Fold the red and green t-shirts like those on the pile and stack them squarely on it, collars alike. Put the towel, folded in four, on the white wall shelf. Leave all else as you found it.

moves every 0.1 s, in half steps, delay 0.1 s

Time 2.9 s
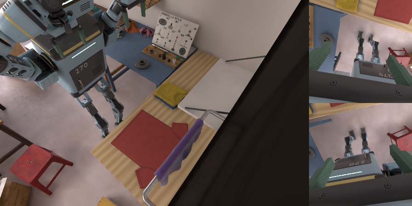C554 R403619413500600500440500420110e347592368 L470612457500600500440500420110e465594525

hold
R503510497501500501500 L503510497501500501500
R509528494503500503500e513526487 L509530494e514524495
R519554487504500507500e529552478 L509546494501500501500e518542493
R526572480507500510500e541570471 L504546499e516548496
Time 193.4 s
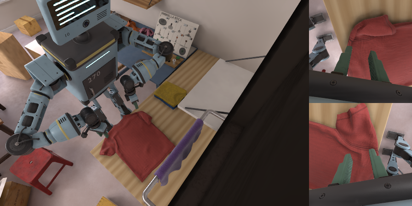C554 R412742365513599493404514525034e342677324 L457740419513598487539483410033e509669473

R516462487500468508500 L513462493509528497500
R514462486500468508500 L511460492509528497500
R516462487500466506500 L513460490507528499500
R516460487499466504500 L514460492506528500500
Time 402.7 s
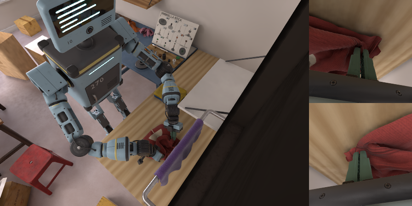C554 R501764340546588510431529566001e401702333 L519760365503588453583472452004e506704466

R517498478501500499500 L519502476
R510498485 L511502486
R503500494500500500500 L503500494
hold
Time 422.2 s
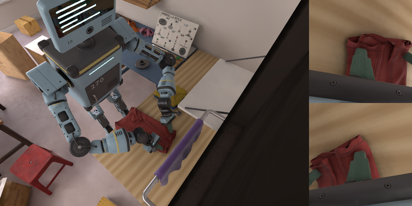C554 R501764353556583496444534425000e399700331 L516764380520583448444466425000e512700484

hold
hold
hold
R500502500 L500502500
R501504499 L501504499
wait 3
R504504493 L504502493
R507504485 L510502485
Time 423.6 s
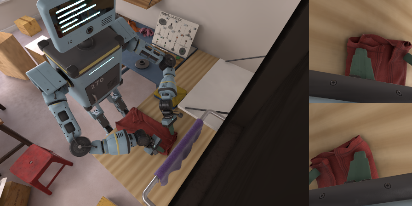C554 R503765349556583496444534425000e400699331 L519764376519583448444466425000e512700480

R510500479 L512494480
R510498479 L512496480
R509498480 L513498476
R509498480 L514500475
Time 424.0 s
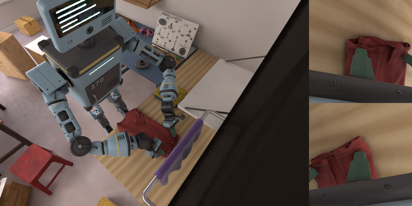C554 R505764344556583496444534425000e401698330 L521763371519583448444466425000e512699476

R509500480 L513502476
R512500480 L512504478
R512500480 L513504476
R512502480 L513502476
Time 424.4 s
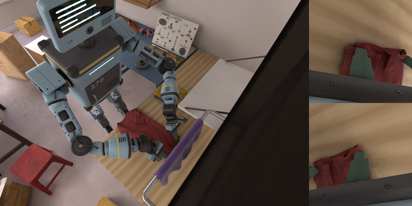C554 R507764340556583496444534425000e403697331 L524764366519583448444466425000e511699470

R510504479 L513502476
R512504480 L513504476
R512502480 L513500479
R512504480 L512494483
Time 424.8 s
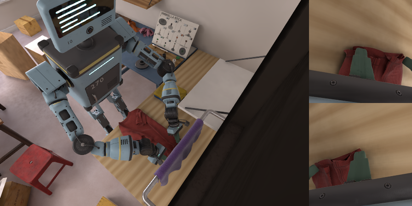C554 R510765335556583496444534425000e405696332 L527764361519583448444466425000e509698464

R509502486 L509494489
hold
hold
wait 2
R479468510503500506520
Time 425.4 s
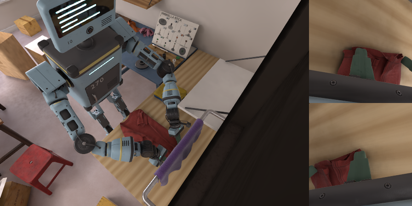C554 R511765333556583496444534425000e407696333 L528763359520583448444466425000e509697462

R457438522503498511540
R445430526503496511500
R440442533504496513500
R439448535505496517500
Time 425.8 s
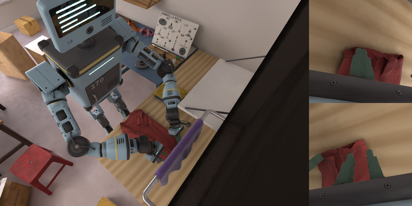C554 R504755337551586498443532424032e401691326 L528763359520583447444466425000e509697462

R436450537507494518500
R429454542510494518500
R426458544510494518500
R425464546508496517500
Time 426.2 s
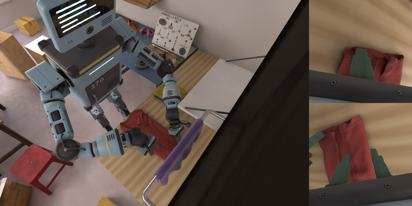C554 R489744345540591504442529424040e394685320 L528763359520583447444466425000e509697462

R424466549508494517500
R423470550510494518500
R424476551510494518500
R427484554510496518500
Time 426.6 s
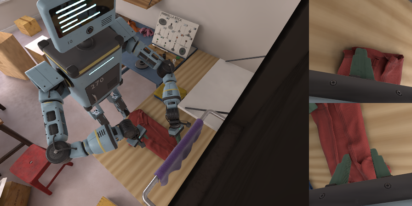C554 R473737355529595511442526423040e388681316 L528763359520583447444466425000e509697462

R429488556510496516500
R430490560510496516500
R431492561510496516500
R436494566510496513500
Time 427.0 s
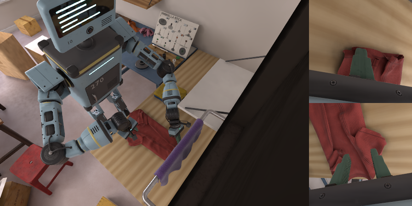C554 R458734367517597518441524423040e384681315 L528763359520583448444466425000e509697462

R437494567510496513500
R438496569510496513500
R444498566510496513500e507506504
R466500542
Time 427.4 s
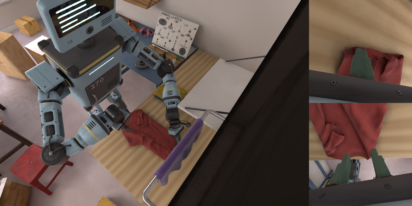C554 R445732379508597524441524423040e383683315 L528763359520583448444466425000e509697462

R489498514503498503500
hold
hold
hold
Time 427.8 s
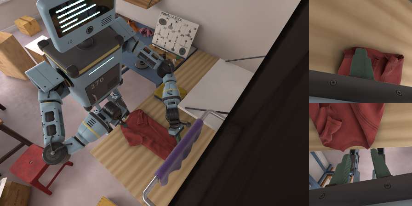C554 R439732386503596528442524422040e384683316 L528763359520583448444466425000e509697462

R500500500
R499504484499494499500 L494488506501498501520
R500512458496484496500 L484466515504496507500
R501518441493478493500 L476450524506494509500
